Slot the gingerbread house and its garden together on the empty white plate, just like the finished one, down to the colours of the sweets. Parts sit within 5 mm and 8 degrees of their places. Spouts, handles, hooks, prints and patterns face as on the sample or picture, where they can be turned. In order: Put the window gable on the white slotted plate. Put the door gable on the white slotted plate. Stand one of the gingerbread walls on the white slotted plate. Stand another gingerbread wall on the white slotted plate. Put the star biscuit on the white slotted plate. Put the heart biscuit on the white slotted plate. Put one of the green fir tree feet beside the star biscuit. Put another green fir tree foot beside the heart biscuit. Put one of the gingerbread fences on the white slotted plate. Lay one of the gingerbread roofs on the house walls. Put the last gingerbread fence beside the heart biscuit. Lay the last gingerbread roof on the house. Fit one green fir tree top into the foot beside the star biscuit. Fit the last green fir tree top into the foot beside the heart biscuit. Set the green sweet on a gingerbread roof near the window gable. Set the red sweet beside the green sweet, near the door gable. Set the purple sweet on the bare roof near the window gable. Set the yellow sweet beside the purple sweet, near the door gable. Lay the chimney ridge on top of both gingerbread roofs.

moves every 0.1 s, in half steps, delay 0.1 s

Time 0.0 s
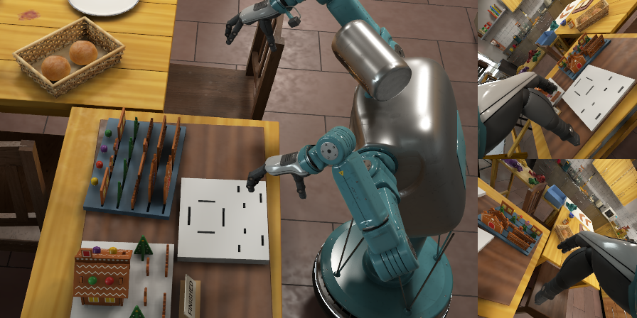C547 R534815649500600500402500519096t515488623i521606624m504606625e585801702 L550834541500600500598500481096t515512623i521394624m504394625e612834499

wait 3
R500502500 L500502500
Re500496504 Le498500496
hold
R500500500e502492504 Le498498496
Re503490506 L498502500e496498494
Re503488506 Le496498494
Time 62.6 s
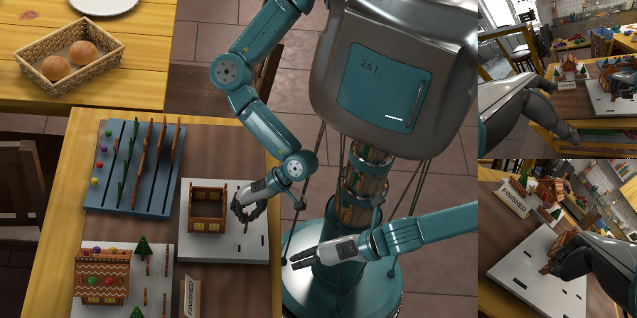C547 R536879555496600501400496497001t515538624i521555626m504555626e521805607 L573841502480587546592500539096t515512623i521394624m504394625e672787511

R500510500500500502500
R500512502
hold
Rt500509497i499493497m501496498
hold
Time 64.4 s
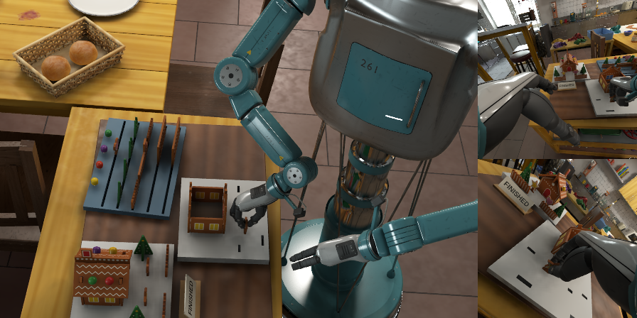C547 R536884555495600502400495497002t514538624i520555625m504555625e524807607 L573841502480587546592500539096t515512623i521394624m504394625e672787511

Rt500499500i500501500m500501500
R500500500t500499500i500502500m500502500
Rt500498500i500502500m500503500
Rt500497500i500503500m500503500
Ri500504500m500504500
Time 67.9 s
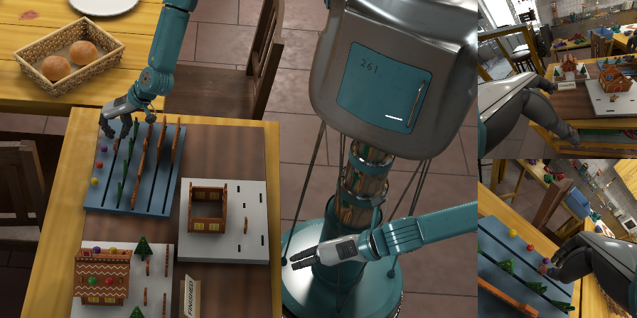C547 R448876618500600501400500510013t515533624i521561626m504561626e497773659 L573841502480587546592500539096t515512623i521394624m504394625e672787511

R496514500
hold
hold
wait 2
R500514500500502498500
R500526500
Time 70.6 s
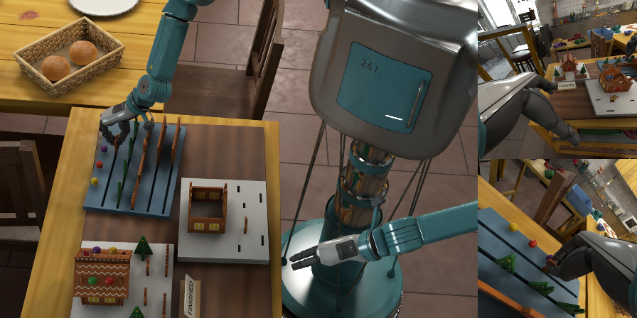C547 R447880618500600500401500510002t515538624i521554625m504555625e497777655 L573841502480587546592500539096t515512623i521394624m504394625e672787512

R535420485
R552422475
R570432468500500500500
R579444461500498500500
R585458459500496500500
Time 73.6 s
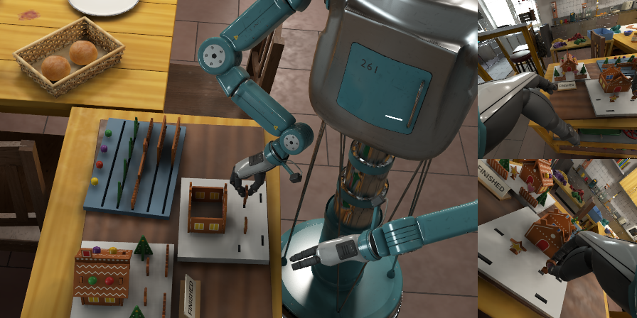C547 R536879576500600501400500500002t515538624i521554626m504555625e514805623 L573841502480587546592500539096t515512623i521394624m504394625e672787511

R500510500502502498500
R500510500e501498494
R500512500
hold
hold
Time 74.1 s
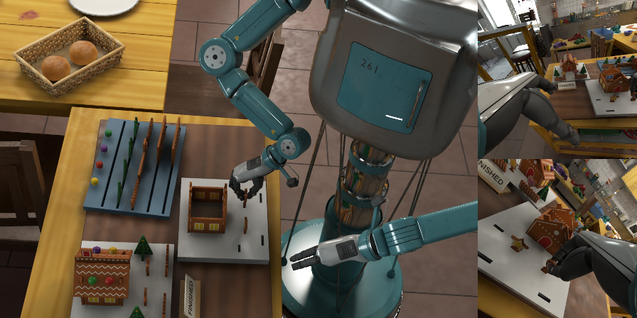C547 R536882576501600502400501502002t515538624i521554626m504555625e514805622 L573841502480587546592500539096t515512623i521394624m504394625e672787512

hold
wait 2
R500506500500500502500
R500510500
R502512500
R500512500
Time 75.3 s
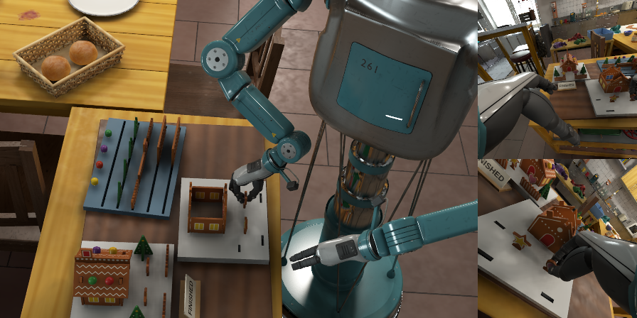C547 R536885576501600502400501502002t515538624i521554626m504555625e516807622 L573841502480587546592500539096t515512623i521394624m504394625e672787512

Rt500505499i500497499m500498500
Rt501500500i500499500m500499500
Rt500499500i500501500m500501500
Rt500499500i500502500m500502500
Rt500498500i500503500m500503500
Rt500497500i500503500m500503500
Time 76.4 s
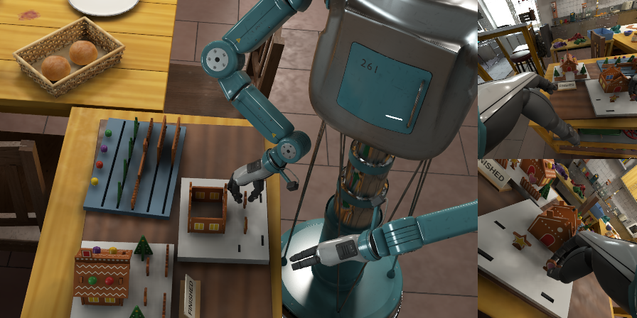C547 R536885576501600502400501502013t514533625i521561626m504561626e516807622 L573841502480587546592500539096t515512623i521394624m504394625e672787512

R500476500
R496454504
R489434513e471472511
R476424528e460462523
R460428546e454454546
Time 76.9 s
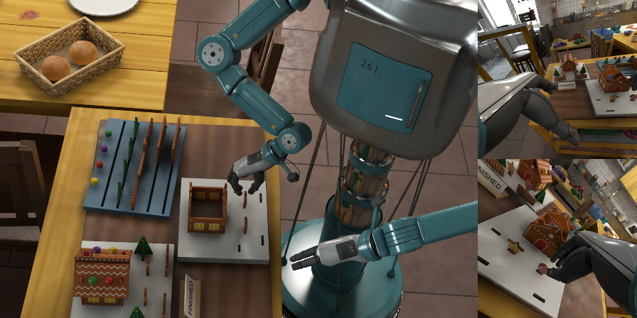C547 R535875577501600502400500502013t514533625i521562626m504561626e512803624 L573841502480587546592500539096t515512623i521394624m504394625e672787512

R445442559e453448566
R433458566500502502500e454440576
R426476569
R422490569500502500500
R420500569500504500500
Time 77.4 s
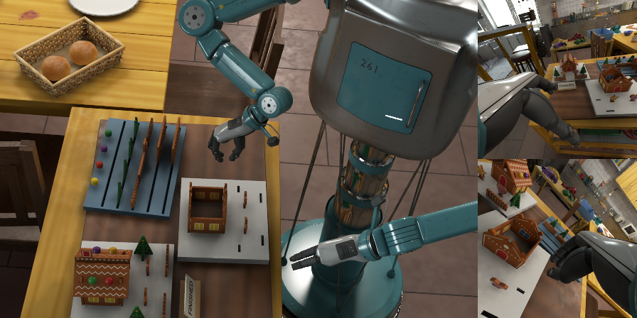C547 R520862593500600502400500503013t514533625i521562626m504561626e500788641 L573841502480587546592500539096t515512623i521394624m504394625e672787512

R417506567
R417512565500502500500
R417516565498504500500
R415518563
R415520563498504500500
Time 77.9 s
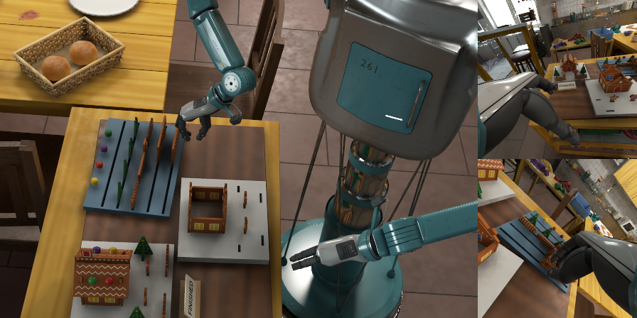C547 R498864611500600501400500506013t514533625i521562626m504561626e497772661 L573841502480587546592500539096t515512623i521394624m504394625e672787512

R417522561
R417522559
R415520559500502500500
R415518559
R420516555
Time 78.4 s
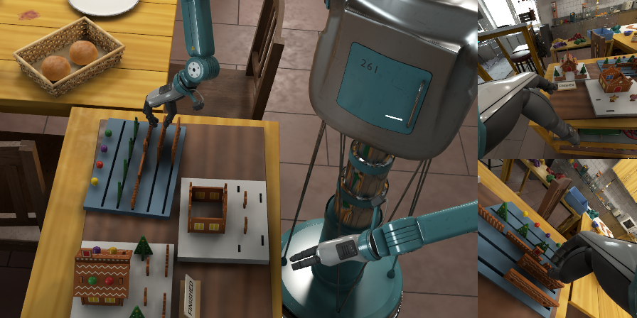C547 R475869627500600500400500508013t514533625i521562626m504561626e499764669 L573841502480587546592500539096t515512623i521394624m504394625e672787511

R432518550
R451520536
R475524518
R491520507
R498510502
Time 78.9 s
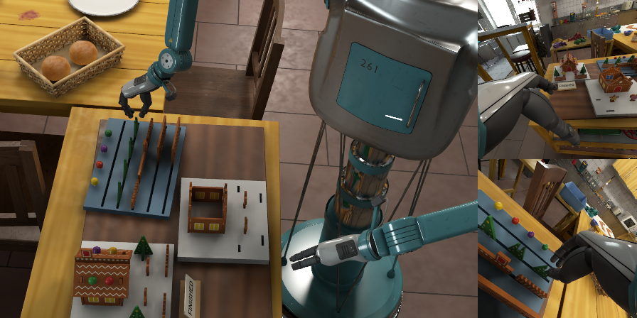C547 R459875639501600500400501508013t514533625i521562626m504561626e499764670 L573841502480587546592500539096t515512623i521394624m504394625e672787511

hold
hold
hold
hold
R500516500
R500532500498502500500
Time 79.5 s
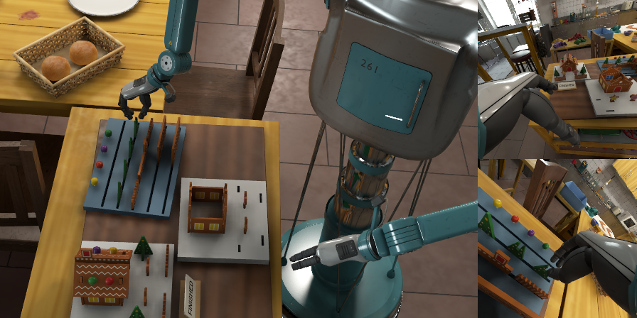C547 R459876639500600500400500508013t514533625i521562626m504561626e499765669 L573841502480587546592500539096t515512623i521394624m504394625e672787511

R500536500
R500530500e496522480
R500518500
hold
hold
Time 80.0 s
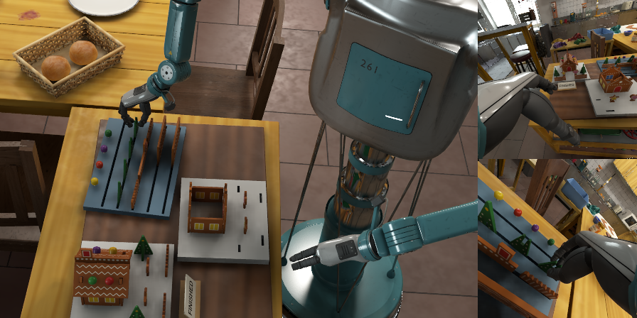C547 R459884639500600499400500509013t514533625i521562626m504561626e498771665 L573841502480587546592500539096t515512623i521394624m504394625e672787511

hold
Rt501504500i500495500m500496500
Rt501506500i500493500m500494500
Ri500493499m500494499
Rt500505500i500493499m500493499
Rt500502499i500497499m501498499
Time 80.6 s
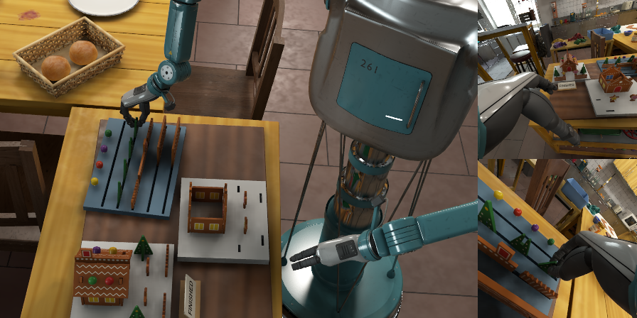C547 R459884639500600499400500509003t515537625i521555626m504556626e498771665 L573841502480587546592500539096t515512623i521394624m504394625e672787511

Rt500506498i499496499
R502498500t501511496i499494497m501498498
R502482500t501512496i499493497
R502462498m500496498
R513442485m500496499
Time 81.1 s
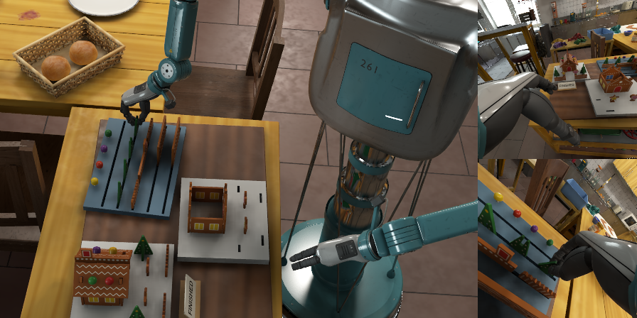C547 R459881639500600499400500509001t515538624i521554625m505555625e498769666 L573841502480587546592500539096t515512623i521394624m504394625e672787511

R526428470
R540426448
R553432435
R560440425500498500500
R561448420
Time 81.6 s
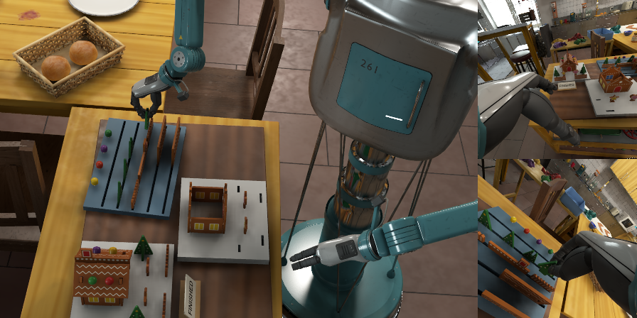C547 R469863627500600499400500509001t515538624i521554625m504554626e499759672 L573841502480587546592500539096t515512623i521394624m504394625e672787511

R563456416502496500500
R563460414
R563466414500496500500
R563470412
R563474410500496502500
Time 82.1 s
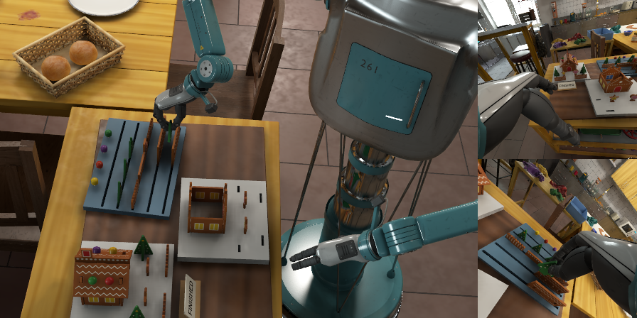C547 R486851604499600500400499506001t515538624i521554625m504554626e497764665 L573841502480587546592500539096t515512623i521394624m504394625e672787511

R563478410e491548418
R562484408500496500500e496546410
R562488408500496500500e504548403
R564496408e511550399
R564502408500496500500e521548396
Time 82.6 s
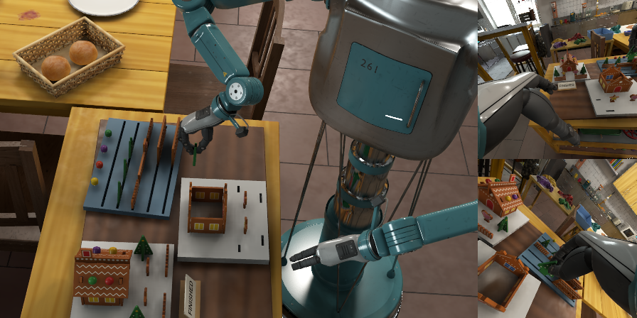C547 R503847579498600500400498503001t515538624i521554625m504554626e495777643 L573841502480587546592500539096t515512623i521394624m504394625e672787512

R564512408e531544397
R565522410500496502500e540542400
R565534416e548542408
R563544420500496500500e555540417
R560558427e560540427
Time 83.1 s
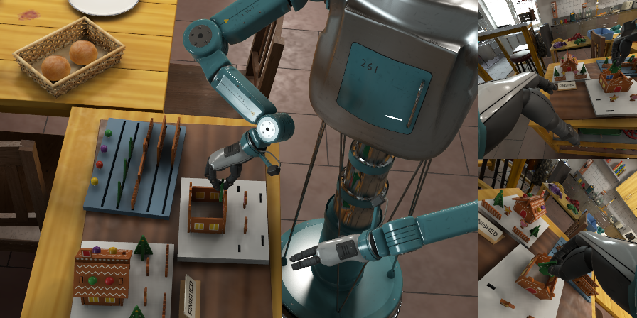C547 R522854553498600501400498499001t515538624i521554625m504554626e508792611 L573841502480587546592500539096t515512623i521394624m504394625e672787511

R553572437e563538438
R542580452e562538453
R531580465e555534467
R519568482t502511496e541528482
R507550493e526518494
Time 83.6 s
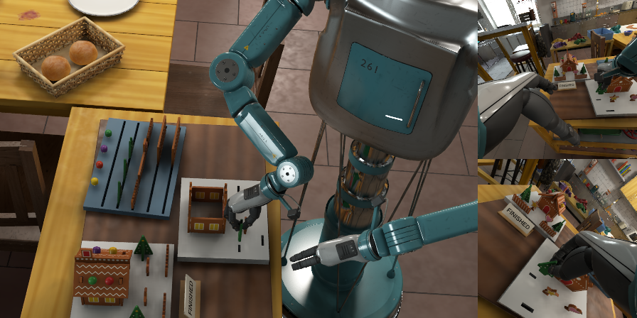C547 R532872542498600501400498499001t515538624i521554625m504554626e521800600 L573841502480587546592500539096t515512623i521394624m504394625e672787511

R502526500498500500500
R500508500
hold
hold
R500500500
hold
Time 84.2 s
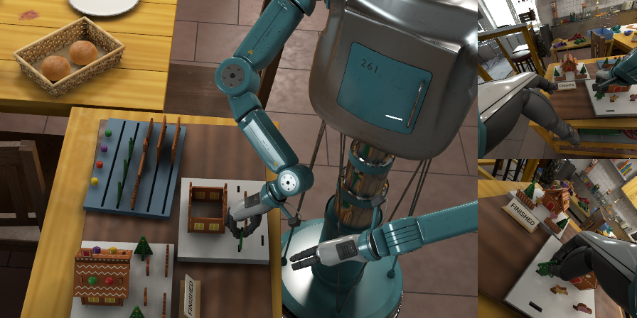C547 R533877541498600501400498499001t515539624i521554625m504554626e524802599 L573841502480587546592500539096t515512623i521394624m504394625e672787512

hold
R500506500500494502500
R500512498498490502500
R500512498498492500500
R500510500
R500510500
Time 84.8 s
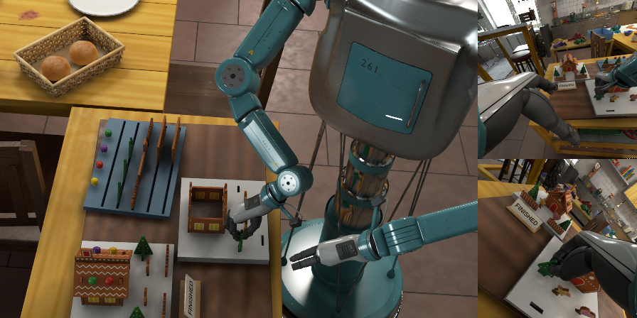C547 R533879541497600500400497494001t515539624i521554625m504554626e524803600 L573841502480587546592500539096t515512623i521394624m504394625e672787512

R500512500
hold
R500502500
hold
hold
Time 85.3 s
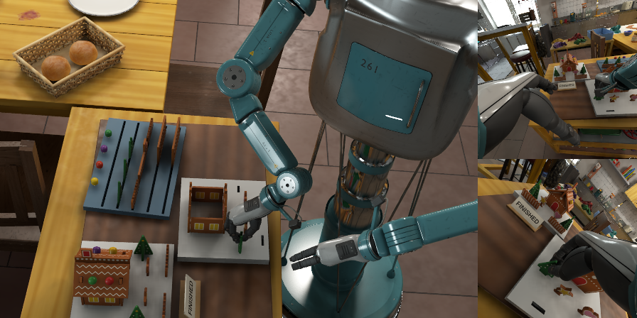C547 R533881541497600500400497494001t515539624i521554625m504554625e525803600 L573841502480587546592500539096t515512623i521394624m504394625e672787512

hold
R500506500502500502500
R502510500
R502512500
R500512500
R500508500
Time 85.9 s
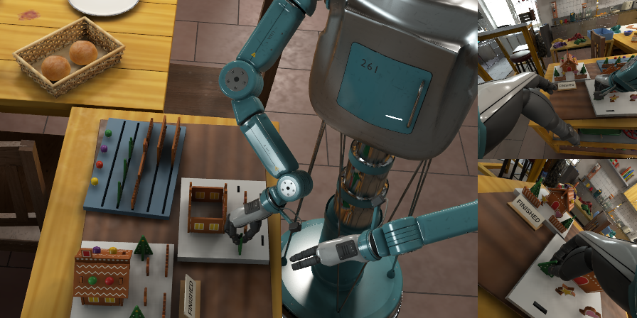C547 R533883541496600501400496494001t515539624i521554625m504554625e527804599 L573841502480587546592500539096t515512623i521394624m504394625e672787512

hold
hold
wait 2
Rt501505499i500497499m500498499
Rt499500500i500499500m500499500
Rt500499500i500501500m500501500
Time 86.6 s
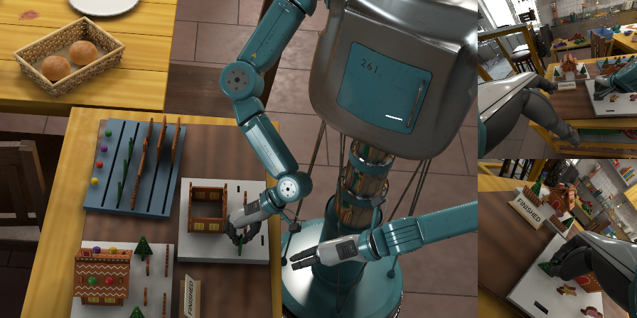C547 R533883541496600501400496494001t515538624i521555626m504554626e527804599 L573841502480587546592500539096t515512623i521394624m504394625e672787512

Rt500499500i500502500m500502500
Rt500498500i500502500m500503500
Rt500498500i500503500m500503500
Rt500496500i500504500m500505500
Rt500497500
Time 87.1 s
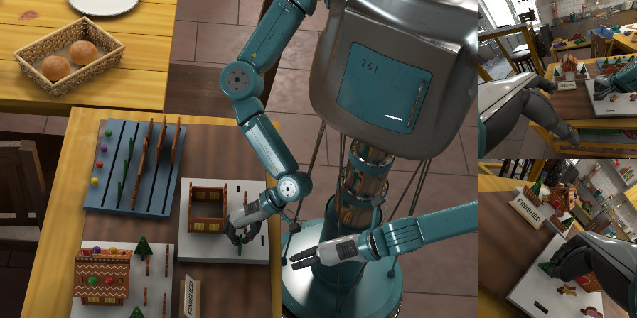C547 R533883541496600501400496494007t515535624i521557626m504557626e527804599 L573841502480587546592500539096t515512623i521394624m504394625e672787512

hold
hold
R500492500
R500474500
R496454504
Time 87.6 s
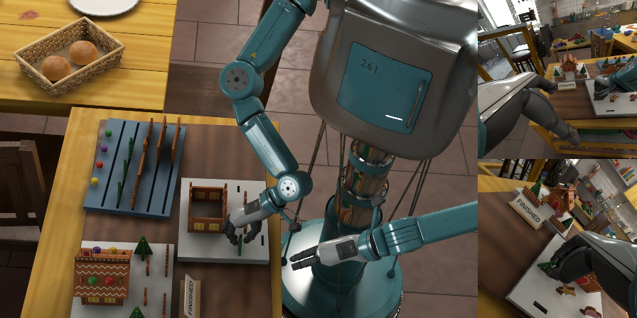C547 R533882541496600501400496494013t515533624i521561626m504561626e527804599 L573841502480587546592500539096t515512623i521394624m504394625e672787512

R487438511e459474512
R468432529e444466527
R448438549e434464548
R433450564500502498500e431464566
R428464572500504498500e436466576
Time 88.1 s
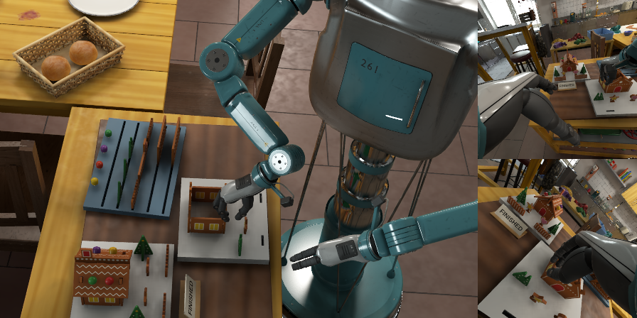C547 R524866549496600500400496494013t515533624i521561626m504561626e515797606 L573841502480587546592500539096t515512623i521394624m504394625e672787512

R424474577502506500500e445466581
R424484579502506500500e453466584
R425492581500506498500e459462586
R423498583500506498500e467460587
R423504583500506498500e475460584
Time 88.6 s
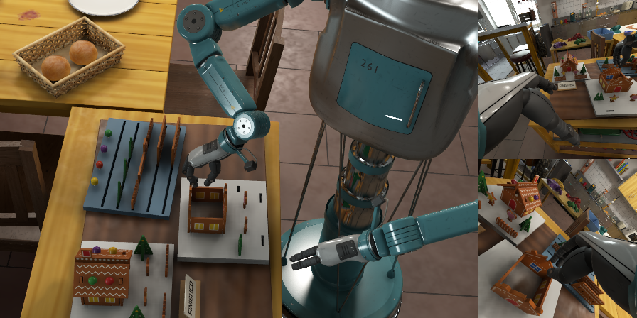C547 R504861570498600500400498499013t515533624i521561626m504561626e500788628 L573841502480587546592500539096t515512623i521394624m504394625e672787511

R425508581500506498500e483460580
R425512581500506498500e488462573
R423512581500506500500e494462567
R425516581500506500500
R425518581500506498500
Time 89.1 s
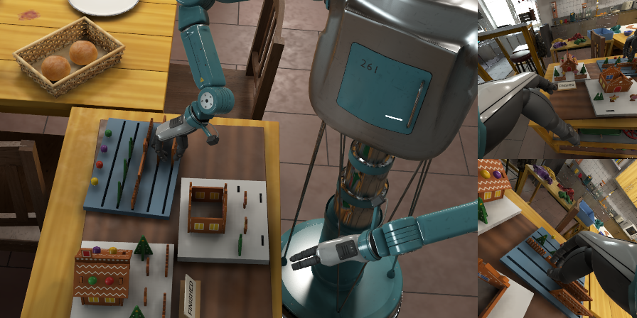C547 R484863592499600500400499504013t515533624i521561626m504561626e496777649 L573841502480587546592500539096t515512623i521394624m504394625e672787511

R425520581500506498500
R422522579500506500500
R426526573
R431530566
R446534551
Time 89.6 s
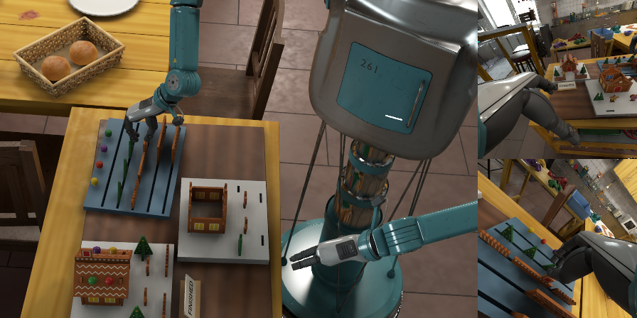C547 R463870613500600500400500509013t515533624i521561626m504561626e497770661 L573841502480587546592500539096t515512623i521394624m504394625e672787512

R469534531
R487528513
hold
hold
R500500500
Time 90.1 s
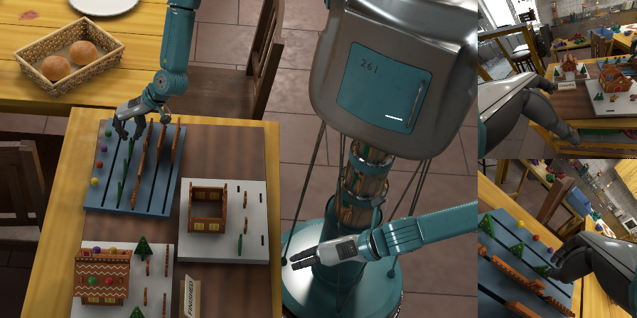C547 R457876619500600500400500508013t515533624i521561626m504561626e497772661 L573841502480587546592500539096t515512623i521394624m504394625e672787511

hold
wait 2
R500516500
R498532500500500498500
R498536502
R500530500
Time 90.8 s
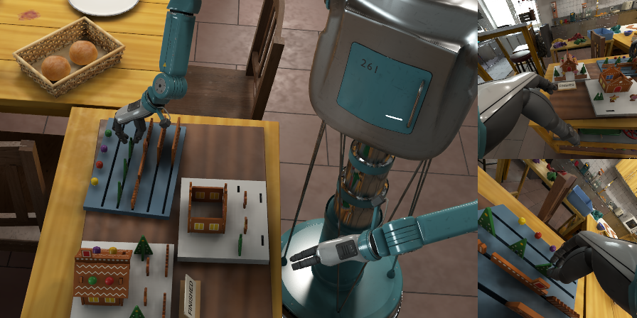C547 R457881619501600500400501508013t515533624i521561626m504561626e497774659 L573841502480587546592500539096t515512623i521394624m504394625e672787511

R502516500
hold
R498500500
hold
R500500500
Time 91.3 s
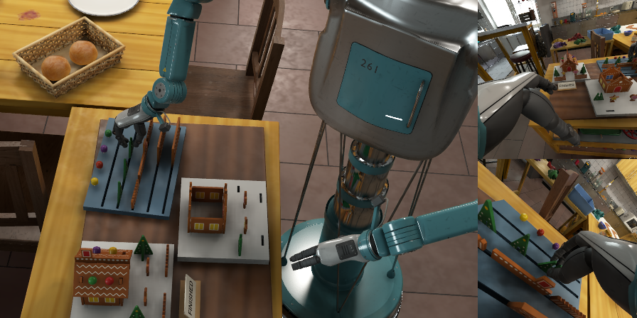C547 R457884619501600500400501509013t515533624i521561626m504561626e498777658 L573841502480587546592500539096t515512623i521394624m504394625e672787511

Rt500503500i500496500m500496500
Rt500506500i500494500m500494500
Ri500493500m500494500
Rt500505500i500493500m500494500
Rt500501499i500497499m500499499
Rt501505498i500496498m500499499
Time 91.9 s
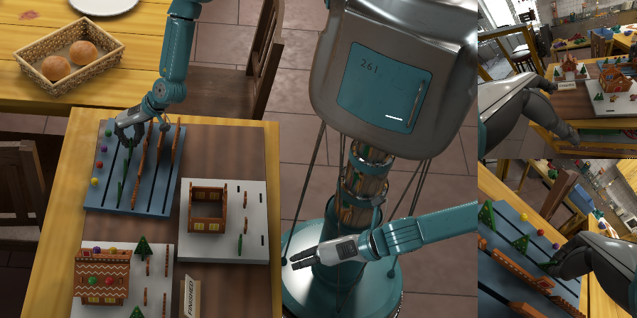C547 R457884619501600500400501509003t515537625i521554627m504555626e498777658 L573841502480587546592500539096t515512623i521394624m504394625e672787511

R500498500t501510496i499495497m500498498
R500484500t501512496i499493497
R500466500m500497498
R506444497t501510497
R513426493
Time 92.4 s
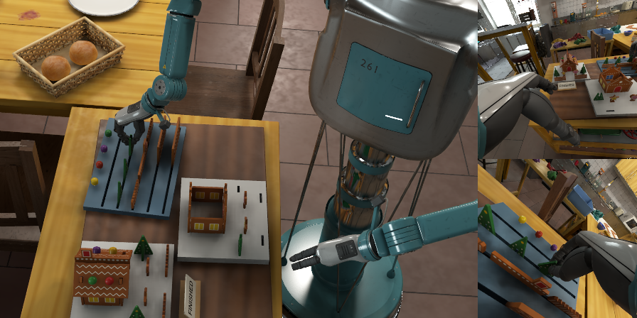C547 R457880619501600500400501508001t515538624i521554626m504555625e497775659 L573841502480587546592500539096t515512623i521394624m504394625e672787511

R529418485m500497499
R546424480
R566444470500498500500
R581466463502496500500
R591486458502494500500
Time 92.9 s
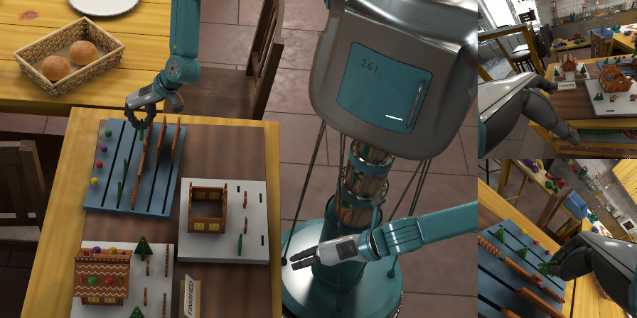C547 R467861615500600500400500508001t515538624i521554626m504555625e497764667 L573841502480587546592500539096t515512623i521394624m504394625e672787512

R595502458500494502500e493526470
R595510462500496502500
R595514460500496502500
R595518464500496500500
R595516464500494500500
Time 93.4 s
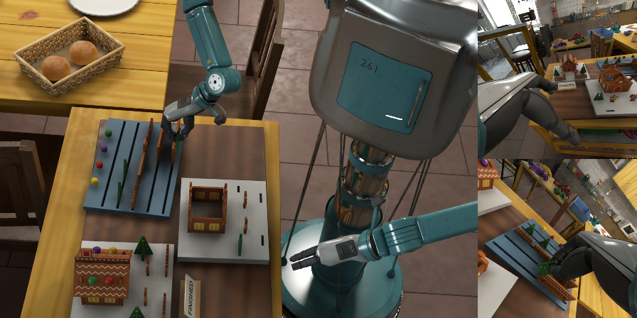C547 R495861603498600500400498503001t515538624i521554626m504555625e497775656 L573841502480587546592500539096t515512623i521394624m504394625e672787512

R597516466
R597518466500496502500e517566436
R598522468500496502500e522566432
R594526470
R580536477
